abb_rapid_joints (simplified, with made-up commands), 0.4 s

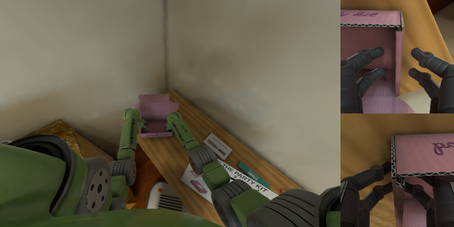R joints -30 15 35 27 19 -75 -51, 561 74 27, 23 9 -97, -23 97 4, 12, tips 19 -13 144, 18 15 144, -18 13 145, -18 -11 144. L joints 16 -21 61 52 29 -94 -65, 509 311 79, 24 4 -97, -21 98 -1, 40, tips 18 28 147, 18 -28 146, -18 -28 146, -18 28 147. Torso joints 824. Base. Camera 106 13 862, 59 10 -81, 16 -99 0
T_ROB_R: MoveAbsJ [-30.4,15.1,35.4,27.5,18.7,-75.0,-50.7], v10, fine, tool0;
T_ROB_R: g_MoveTo 11.5;
T_ROB_R: Set_thumb [18.7,-12.8,143.9];
T_ROB_R: Set_index [18.4,14.7,143.7];
T_ROB_R: Set_middle [-18.4,13.1,144.6];
T_ROB_R: Set_ring [-18.4,-11.3,143.9];
T_ROB_L: MoveAbsJ [15.5,-21.3,61.1,52.5,29.3,-93.5,-65.2], v10, fine, tool0;
T_ROB_L: g_MoveTo 39.7;
T_ROB_L: Set_thumb [18.3,28.1,146.6];
T_ROB_L: Set_index [18.4,-27.6,146.4];
T_ROB_L: Set_middle [-18.4,-28.0,146.3];
T_ROB_L: Set_ring [-18.4,27.5,146.7];
Set_torso [824.4];
Set_base [0.0,0.0,0.0];

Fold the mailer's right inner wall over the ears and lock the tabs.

T_ROB_R: MoveAbsJ [-30.4,15.4,35.2,27.3,18.7,-74.9,-50.8], v10, fine, tool0;
T_ROB_R: g_MoveTo 9.8;
T_ROB_R: Set_thumb [18.7,-11.3,143.4];
T_ROB_R: Set_index [18.4,13.9,143.7];
T_ROB_R: Set_middle [-18.4,6.5,142.3];
T_ROB_R: Set_ring [-18.4,-6.3,142.8];
T_ROB_L: MoveAbsJ [17.7,-17.0,67.3,46.0,46.1,-106.8,-61.3], v150, fine, tool0;
T_ROB_L: Set_thumb [18.3,28.2,146.6];
T_ROB_L: Set_index [18.4,-28.6,146.3];
T_ROB_L: Set_middle [-18.4,-28.1,146.2];
T_ROB_L: Set_ring [-18.4,28.6,146.5];
